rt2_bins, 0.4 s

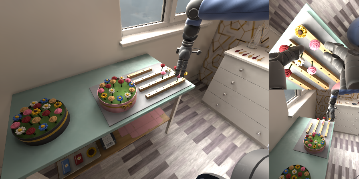R 707 -518 122, 0 0 -100, -81 58 0, 51, tips 0 -37 176, 15 36 178, -15 36 178. Base. Camera 135 -33 596, 70 -21 -68, -30 -96 0

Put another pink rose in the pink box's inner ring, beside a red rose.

0 128 128 127 128 128 128 176 128 131 128 128 125 128 128 125 128 128 128 128
